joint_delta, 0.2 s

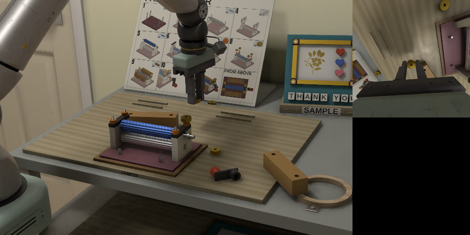R joints 28 38 11 89 -9 53 -91, 580 -196 91, 1 0 -100, -97 22 -1, 23. Torso joints 470. Camera -659 -831 611, 81 45 -38, 47 -88 -5

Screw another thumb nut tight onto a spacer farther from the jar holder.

R548429571615468472292495
